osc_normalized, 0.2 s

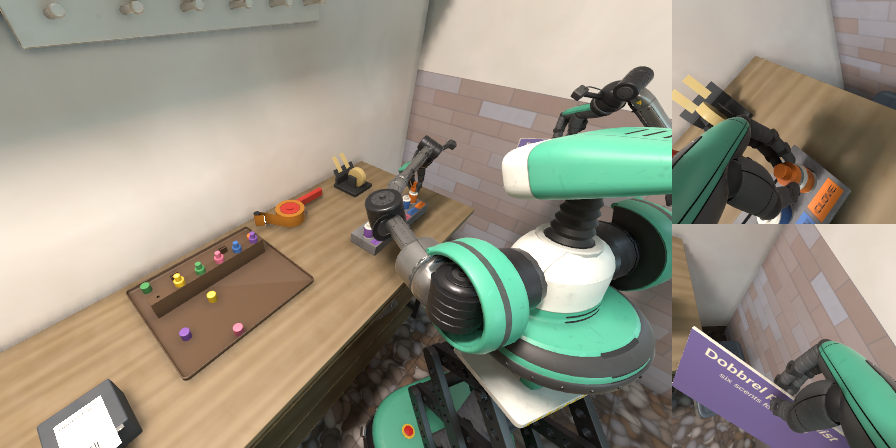R 395 -394 342, 0 0 -100, 94 -33 0, 0, tips 16 39 124, 24 53 126, 7 52 125, -10 43 56, -22 42 51. L 635 -86 108, -11 -14 -98, -99 -6 12, 19, tips 15 -30 124, 24 -63 125, 5 -64 125, -10 -43 56, -22 -42 50. Base. Camera -177 538 717, 72 -27 -63, -34 -94 2

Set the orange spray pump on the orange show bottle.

[0.000, 0.000, 0.000, 0.000, 0.000, 0.000, 1.00, 0.000, 0.000, 0.000, 0.000, 0.000, 0.000, 0.000, 0.000, 0.000, 0.000, 0.000, 0.000, 0.000, 0.000, 0.000, 0.001, 0.000, -0.022, 0.000, 0.000, 0.000, 0.92, 0.000, 0.000, 0.000, 0.000, 0.000, 0.000, 0.000, 0.000, 0.000, 0.000, 0.000, 0.000, 0.000, 0.000, 0.000, 0.000, 0.000, 0.000]
